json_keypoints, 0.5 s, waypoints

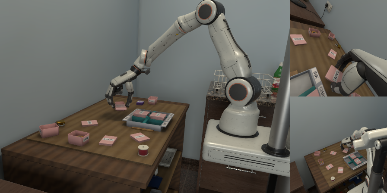R 664 -109 99, 5 -2 -100, 84 54 3, 55, tips 22 25 177, 34 102 178, 9 101 178, -14 58 86, -31 57 78. Base. Camera 153 1012 459, 30 -92 -25, -95 -32 4
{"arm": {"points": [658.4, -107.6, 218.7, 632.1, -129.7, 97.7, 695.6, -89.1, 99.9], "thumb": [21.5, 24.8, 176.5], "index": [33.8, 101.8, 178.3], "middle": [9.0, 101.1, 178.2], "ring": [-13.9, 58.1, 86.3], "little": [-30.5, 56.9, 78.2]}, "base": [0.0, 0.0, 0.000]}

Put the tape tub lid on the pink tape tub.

{"arm": {"points": [665.8, 84.0, 218.0, 661.1, 61.4, 96.3, 687.7, 116.4, 100.5], "thumb": [21.8, 30.3, 176.3], "index": [33.3, 99.5, 178.1], "middle": [8.9, 99.0, 177.4], "ring": [-14.1, 58.6, 86.5], "little": [-29.8, 56.8, 78.7]}}
